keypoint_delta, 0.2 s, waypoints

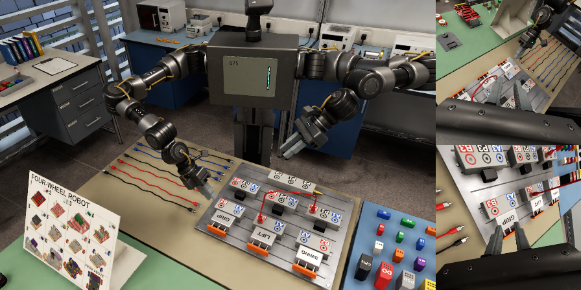R -59 811 724, 55 81 -22, 65 -58 -49, 24. L 188 599 711, -71 70 -11, -15 0 99, 24. Base. Camera 940, -3 62 78, 100 4 0

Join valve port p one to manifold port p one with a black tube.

R446526531508497517467516480 L378484515494498519503498474 B500500500
